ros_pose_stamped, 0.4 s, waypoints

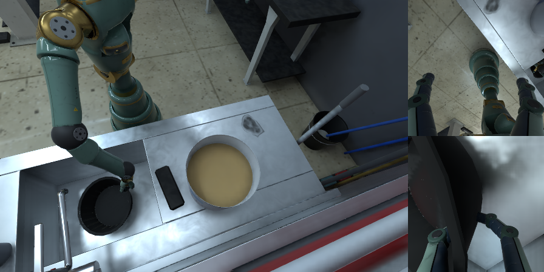R 262 -396 631, -6 -26 -96, 22 94 -27, 0, tips 0 -5 95, 0 2 95. L 465 154 1270, 0 0 -100, 0 -100 0, 83, tips 0 50 96, 0 -49 97. Camera 578 -457 1558, -12 45 -89, 90 43 9
right_pose: {position: {x: 0.2617, y: -0.3960, z: 0.6314}, orientation: {x: -0.115, y: -0.984, z: 0.136, w: 0.015}}
right_gripper: {position: 0.0000}
right_thumb: {thumb_x: 0.0000, thumb_y: -0.0054, thumb_z: 0.0954}
right_index: {index_x: 0.0000, index_y: 0.0025, index_z: 0.0951}
left_pose: {position: {x: 0.4648, y: 0.1543, z: 1.2698}, orientation: {x: -1.000, y: 0.000, z: 0.001, w: 0.001}}
left_gripper: {position: 0.0832}
left_thumb: {thumb_x: 0.0000, thumb_y: 0.0497, thumb_z: 0.0964}
left_index: {index_x: 0.0000, index_y: -0.0493, index_z: 0.0967}

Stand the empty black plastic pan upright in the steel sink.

right_pose: {position: {x: 0.2639, y: -0.3866, z: 0.5998}, orientation: {x: -0.110, y: -0.983, z: 0.145, w: 0.016}}
right_thumb: {thumb_x: 0.0000, thumb_y: 0.0258, thumb_z: 0.0649}
right_index: {index_x: 0.0000, index_y: -0.0314, index_z: 0.0532}
left_pose: {position: {x: 0.4649, y: 0.1542, z: 1.2700}, orientation: {x: -1.000, y: 0.000, z: 0.001, w: 0.000}}
